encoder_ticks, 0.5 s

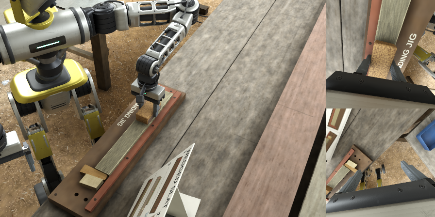R joints 112 41 -99 80 -74 98 -141, 503 -238 1057, 0 0 -100, 0 -100 0, 110. L joints 97 73 -110 135 82 -80 4, 302 263 870, 0 1 -100, -85 -53 0, 51. Torso joints 377. Base. Camera 1164 -173 1848, -61 35 -71, 49 87 1
3328,2513,919,2961,1202,3167,445,110,3149,2883,796,3586,2976,1143,2095,51,377,0,0,2048

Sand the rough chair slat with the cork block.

3327,2512,919,2958,1203,3168,444,110,3103,2556,860,3401,3021,1158,2235,41,376,0,0,2048
